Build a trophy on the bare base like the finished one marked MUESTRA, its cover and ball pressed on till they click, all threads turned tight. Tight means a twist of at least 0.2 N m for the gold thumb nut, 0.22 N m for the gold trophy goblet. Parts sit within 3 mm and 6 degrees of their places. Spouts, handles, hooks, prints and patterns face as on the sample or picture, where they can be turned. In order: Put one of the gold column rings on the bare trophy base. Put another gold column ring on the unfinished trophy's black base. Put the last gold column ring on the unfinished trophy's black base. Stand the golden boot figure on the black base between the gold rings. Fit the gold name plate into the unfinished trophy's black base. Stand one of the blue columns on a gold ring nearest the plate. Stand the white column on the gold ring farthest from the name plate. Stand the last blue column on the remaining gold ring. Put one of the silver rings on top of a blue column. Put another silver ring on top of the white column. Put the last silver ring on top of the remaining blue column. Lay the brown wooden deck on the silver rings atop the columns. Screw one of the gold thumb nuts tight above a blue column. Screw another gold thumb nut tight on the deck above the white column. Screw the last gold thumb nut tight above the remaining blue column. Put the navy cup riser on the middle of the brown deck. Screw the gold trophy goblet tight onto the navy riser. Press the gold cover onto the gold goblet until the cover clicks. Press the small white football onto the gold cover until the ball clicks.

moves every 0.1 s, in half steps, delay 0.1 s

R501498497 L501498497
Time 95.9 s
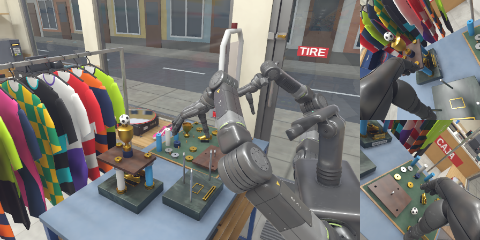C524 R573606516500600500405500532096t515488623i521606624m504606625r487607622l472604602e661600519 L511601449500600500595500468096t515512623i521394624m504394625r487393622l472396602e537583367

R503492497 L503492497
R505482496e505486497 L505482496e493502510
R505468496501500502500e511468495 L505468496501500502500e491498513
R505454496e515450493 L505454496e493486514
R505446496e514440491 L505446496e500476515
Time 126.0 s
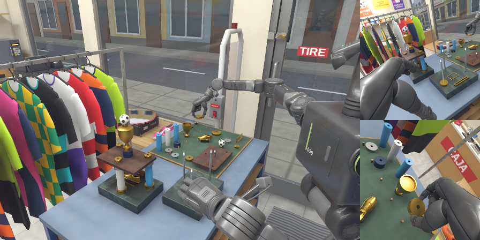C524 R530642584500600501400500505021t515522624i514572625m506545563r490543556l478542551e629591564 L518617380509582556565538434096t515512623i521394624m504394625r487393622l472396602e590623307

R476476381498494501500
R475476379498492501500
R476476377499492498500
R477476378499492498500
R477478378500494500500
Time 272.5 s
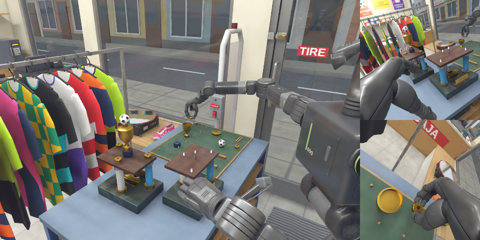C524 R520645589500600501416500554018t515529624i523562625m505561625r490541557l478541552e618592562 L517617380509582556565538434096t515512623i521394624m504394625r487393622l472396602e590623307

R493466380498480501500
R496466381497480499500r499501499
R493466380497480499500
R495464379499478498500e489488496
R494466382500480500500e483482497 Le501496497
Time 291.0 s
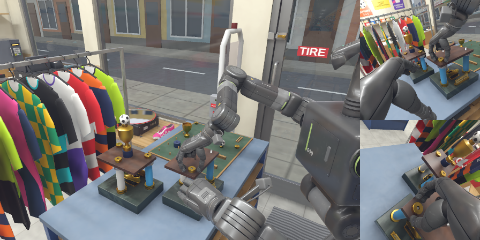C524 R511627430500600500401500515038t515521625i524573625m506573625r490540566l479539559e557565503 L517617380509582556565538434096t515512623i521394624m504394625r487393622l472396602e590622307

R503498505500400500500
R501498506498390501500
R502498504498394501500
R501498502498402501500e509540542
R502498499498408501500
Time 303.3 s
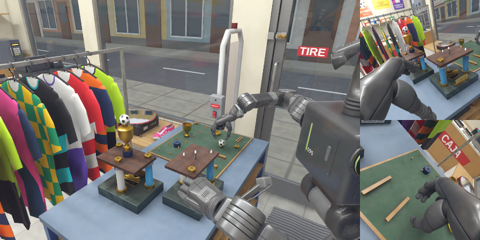C524 R560648531500600500403500525038t515520624i523574625m506574625r490540566l478539560e658611557 L518617380509582556565538434096t515512623i521394624m504394625r487393622l472396602e590622307

R591536564502468499500e629530427
R585536560500470500500e607514431
R569534550500474500500e576506445
R546530534500482500500
R524522518502490499500
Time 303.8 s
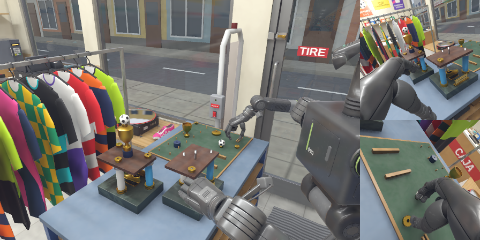C524 R580657545499600500400499501039t515520624i523574625m506574625r490540566l478539560e682615542 L518617380509582556565538434096t515512623i521394624m504394625r487393622l472396602e590622307

R510512507
hold
R497500499
hold
hold
hold
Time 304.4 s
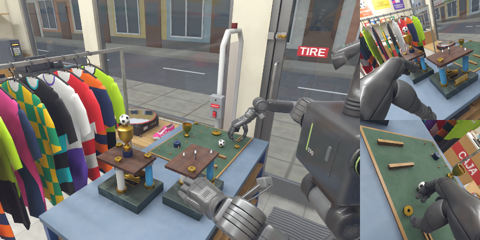C524 R582659547500600500400500499039t515520624i523574625m506574625r490540566l478539560e683615541 L518617380509582556565538434096t515512623i521394624m504394625r487393622l472396602e590622307

R497498497
R496500495
R496500495
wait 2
R497500499
R497512499
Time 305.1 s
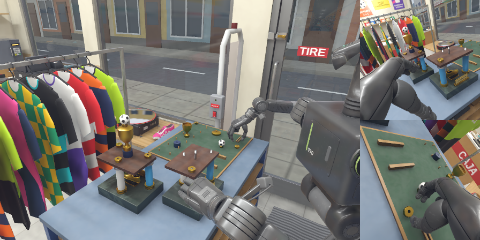C524 R581659546500600500400500499039t515520624i523574625m506574625r490540566l478539560e683615542 L518617380509582556565538434096t515512623i521394624m504394625r487393622l472396602e590622307

R499524498500498500500e499490503
R499538498e499478507
R499544498e499468512
R500542500e496472511
R500530500e497480508
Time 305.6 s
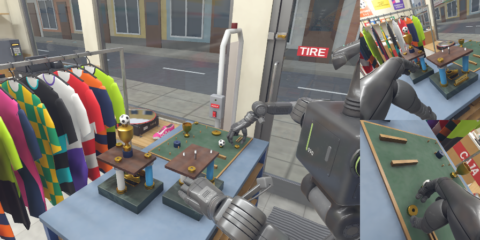C524 R581667546500600500400500498038t515520624i523574625m506574625r490540566l478539560e682610543 L518617380509582556565538434096t515512623i521394624m504394625r487393622l472396602e590622307

R499516498
R499506498
hold
hold
hold
Rt500504500i500496500m500496500
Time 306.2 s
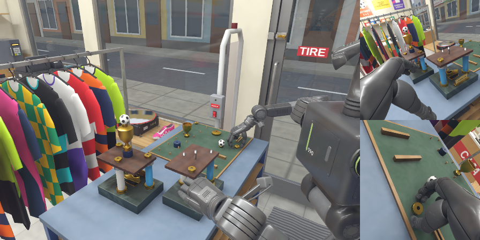C524 R582670546500600500400500498038t515520624i523574625m506574625r490540566l478539560e682609544 L518617380509582556565538434096t515512623i521394624m504394625r487393622l472396602e590622307

hold
Rt500504500i500496500m500495500
Rt500503500i500496500m500495500
Rt500503500i500496500m500496500
Rt500503500i500496500m500495500
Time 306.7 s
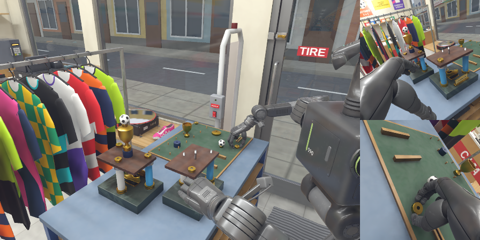C524 R582670546500600500400500498026t515526624i523567625m506566625r490540566l478539560e682609544 L518617380509582556565538434096t515512623i521394624m504394625r487393622l472396602e590622307

Rt500504500i500496500m500495500
Rt500504500i500496500m500495500
Rt500499500i500496500m500501500
Rt500504499i500499500m500498499
Rt501512497i499497499m500495498r500500498l501500498
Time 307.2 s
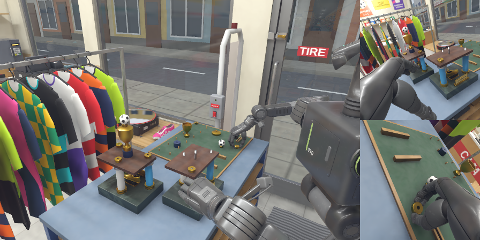C524 R582670546500600500400500498022t515526624i524563626m506563625r490540566l478539560e682609544 L518617380509582556565538434096t515512623i521394624m504394625r487393622l472396602e590622307

R497496499t501516496i499495498m500493497r500500497
R497482499i499494498r500500497l501500497
R497462497i499493498m500492498r500500497
R490438489500498500500r500500497l501500497
R477420475500494500500t501514496i499492498m500492497r500500497e483486515
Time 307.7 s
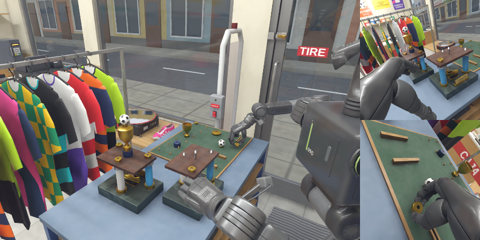C524 R581664546500600500400500497019t515529624i523563625m506562626r490540562l479539556e682607544 L518617380509582556565538434096t515512623i521394624m504394625r487393622l472396602e590622307

R456424452500484500500t501515496r500500497l500500498e460490532
R438436432500478500500t501517495i499492497m499492496r500501497l500500498e431492547
R426448417499474498500t501519494i499491497m499491496l500500498e408486558
R424452416499474498500t502520494r500501498l500501498e396486557
R425454418500474500500r500501498
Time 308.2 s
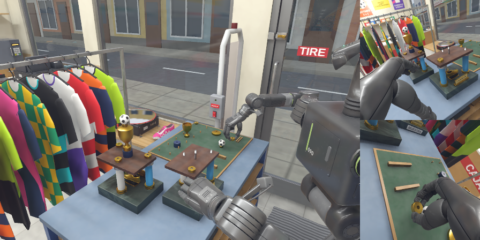C524 R567649530500600500402500480018t515529624i524563625m506561625r490541558l479540553e666604555 L518617380509582556565538434096t515512623i521394624m504394625r487393622l472396602e590622307

R426452415500474500500l500501499
R426450415500474500500
R426452415500474500500t501519494r499502499l500501499
R426452417498474501500
R427452415499474503500
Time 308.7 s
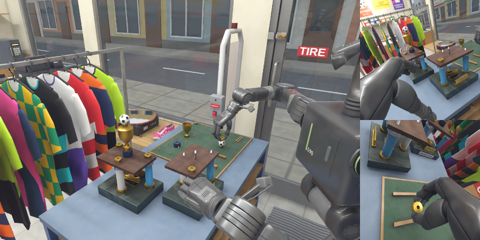C524 R550638510501600500409501459018t515529624i524563625m506561625r490543556l478541551e636596563 L518617380509582556565538434096t515512623i521394624m504394625r487393622l472396602e590622307

R426450415499474503500
R427452415500474500500
R428452416500474500500e380452474
R428452416500474500500
R428450416499474503500
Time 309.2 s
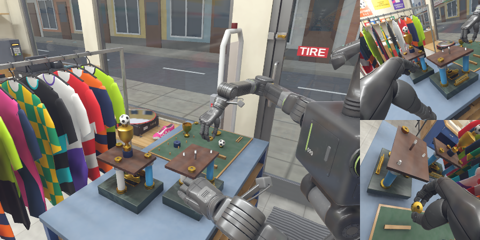C524 R532627490501600500420501440018t515529624i524563625m506561625r490543556l478541551e606585559 L517617380509582556565538434096t515512623i521394624m504394625r487393622l472396602e590622307

R428450416498474501500
R429452418498474501500
R429452418500474500500
R430452416501474502500e409466427
R432456419499476503500e416472424
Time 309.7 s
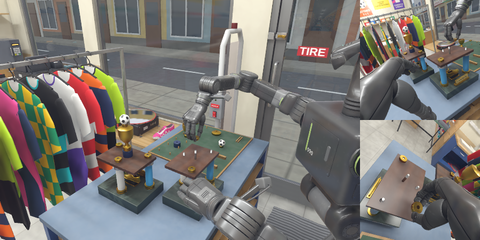C524 R514615469501600500435501424018t515529624i524563625m506561625r490543556l478541551e581577544 L517617380509582556565538434096t515512623i521394624m504394625r487393622l472396602e590622307

R442488432499480503500e436488437
R457522449498484501500
R478540472
R494538492
R503522501501500502500
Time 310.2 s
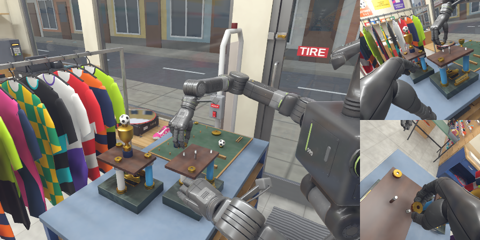C524 R504619458501600500444500417018t515529624i524563625m506561625r490543556l478541551e570577534 L517617380509582556565538434096t515512623i521394624m504394625r487393622l472396602e590622307

hold
hold
hold
hold
hold
